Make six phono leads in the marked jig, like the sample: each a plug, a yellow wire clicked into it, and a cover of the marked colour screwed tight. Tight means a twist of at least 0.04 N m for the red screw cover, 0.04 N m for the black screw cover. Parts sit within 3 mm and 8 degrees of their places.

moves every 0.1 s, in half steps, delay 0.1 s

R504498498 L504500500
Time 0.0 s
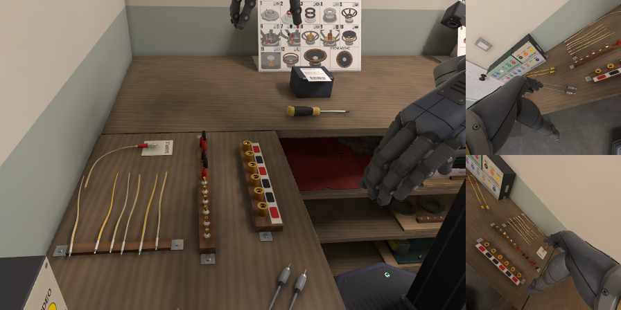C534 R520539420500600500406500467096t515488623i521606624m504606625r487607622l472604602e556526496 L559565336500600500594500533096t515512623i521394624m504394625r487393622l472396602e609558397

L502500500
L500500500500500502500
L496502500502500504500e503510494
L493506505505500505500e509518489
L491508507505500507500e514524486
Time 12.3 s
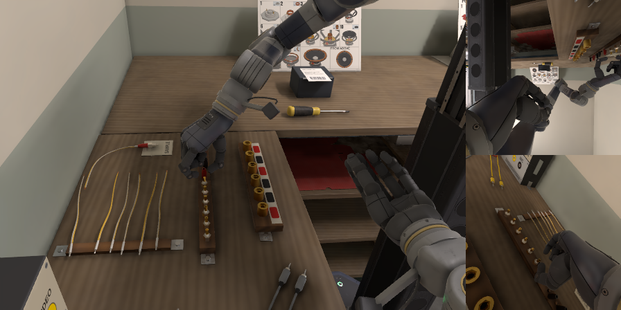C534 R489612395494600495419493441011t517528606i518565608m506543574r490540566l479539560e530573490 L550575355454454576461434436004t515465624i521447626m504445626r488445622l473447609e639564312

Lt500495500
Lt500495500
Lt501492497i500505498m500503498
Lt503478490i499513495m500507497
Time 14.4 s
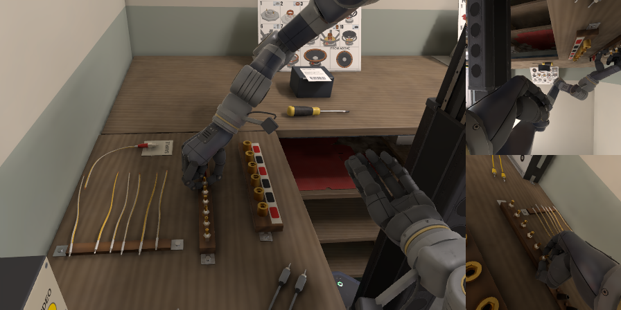C534 R489620395494600495419493441002t518533606i519558608m506543574r490540566l479539560e533575489 L550575355454454576461434436000t514459623i521449625m504451624r488449622l473447609e639564312

R502484502t500500499i500498498m500500499r500500499l500500499
R502476500500500502500t501504498i501496497m500500497r500500497l501500497
R504470501t501505498i501495498 Lm501500500
R514462512t501506498i501495498m500500497r500500497l501501497e496486515
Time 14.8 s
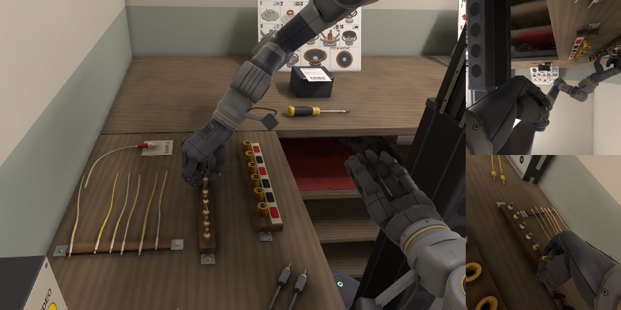C534 R489617395494600496419492441002t518533606i519557607m506543573r490540565l479539558e532575489 L550575355454454576461434436000t514458623i521449625m504451624r488449622l473447609e639564312

R528460529i501494498m500500497r500500497l501500497e508480529
R541466553m500500497l500500498e533476550
R549472572t500506497m500500497r500500497l500500498e557468569
R553484588m500500497l500500498e577452581
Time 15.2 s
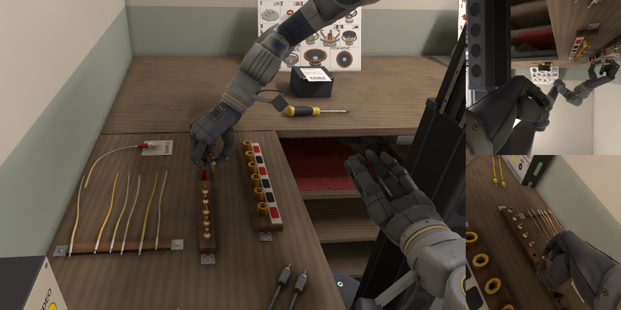C534 R495609401493600496419492442001t518534606i519556608m506543569r490540561l479539555e535571496 L550575355454454576461434436000t515458623i521449625m504451624r488449622l473447609e639564312

R554496594m500500497r500501497l500501498e593438585
R554504592e605428578
R553508584i501493496m500501497r500501498l500501498e604420561
R547510569
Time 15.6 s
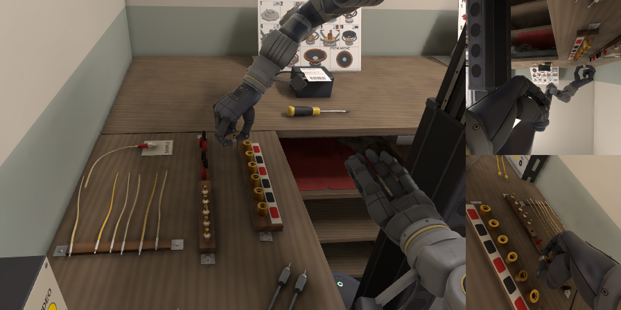C534 R506608421493600495419491442001t518534606i519557608m506544565r490541558l478540553e555558514 L550575355454454576461434436000t515458623i521449625m504451624r488449622l473447609e639564312

R537510552
R520508528m500501499r500501499l500501499
hold
hold
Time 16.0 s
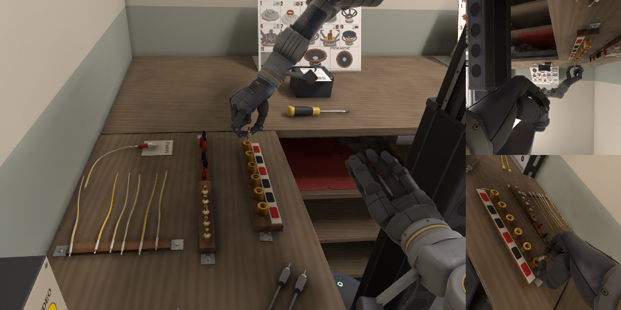C534 R514610432493600495419491442001t518534606i518557608m506545563r490542557l478541551e571546520 L551575355454454576461434436000t515458623i521449625m504451624r488449622l473447609e639564312

hold
hold
hold
R500508500500504500500t500504498i501494497r499501500e500508498
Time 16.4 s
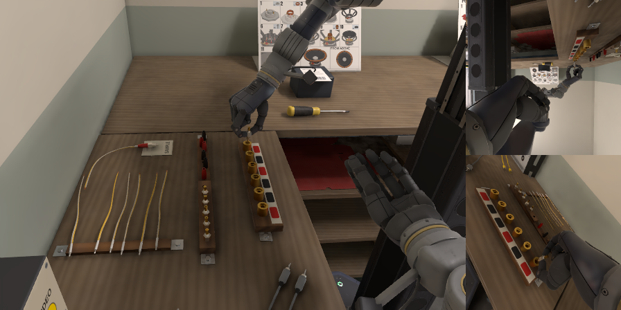C534 R513610432493600496419492442002t518534606i518557608m506545562r490542556l478542551e571546520 L550575355454454576461434436000t515458623i521449625m504451624r488449622l473447609e639564312

R500516500500506500500e500512496
R500518500e498508498
R500516500t500503498i501495497e494502501
R502510498
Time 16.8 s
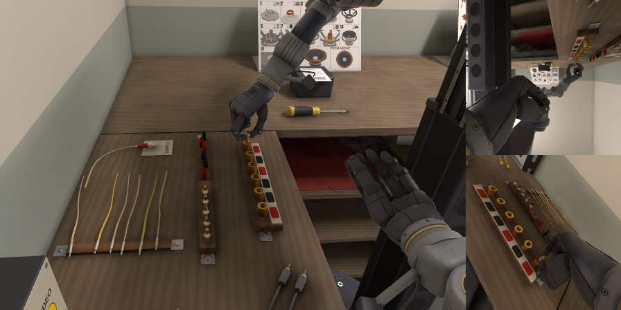C534 R513613432493600496418492444002t518534606i518557608m506545562r490543556l478542551e570548520 L550575355454454576461434436000t515458623i521449625m504451624r488449622l473447609e639564312

R502504498m500500501l501500501
Rt500503499
R498502500
R498502502
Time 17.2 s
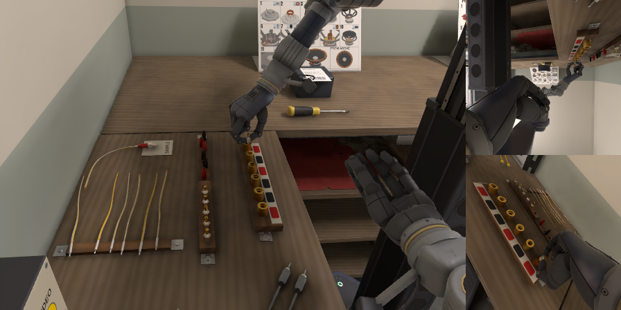C534 R513614432493600496418492444002t517534606i518557608m506545563r490543556l478542551e570548519 L550575355454454576461434436000t515458623i521449625m504451624r488449622l473447609e639564312

R500500504m500499501
R504500503e498492502
Rr500500501e492492503
Re488490503
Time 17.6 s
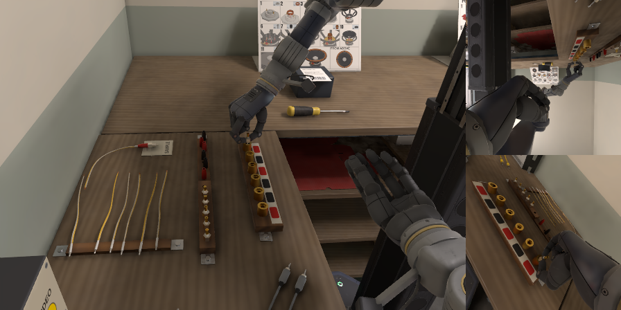C534 R513615433493600496418492444002t517534606i518557608m506544564r489543556l478542551e569547520 L550575355454454576461434436000t515458623i521449625m504451624r488449622l473447609e639564312

R502500500
hold
R502500500e494498499
Re494496501
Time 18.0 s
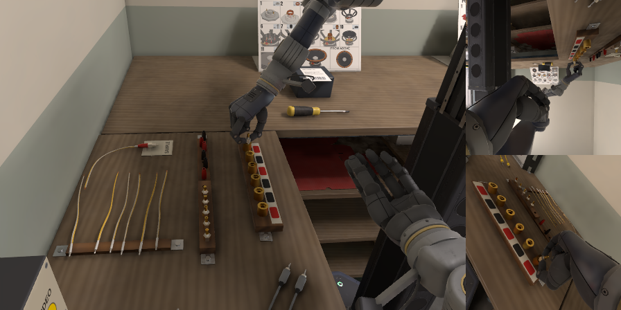C534 R513615432493600496418492444002t517534606i518557608m506544564r490543557l478542552e568546520 L550575355454454576461434436000t515458623i521449625m504451624r488449622l473447609e639564312

hold
Rt500502499i501496498
R502500500t500501500i500499500
Rt500499500i500501500
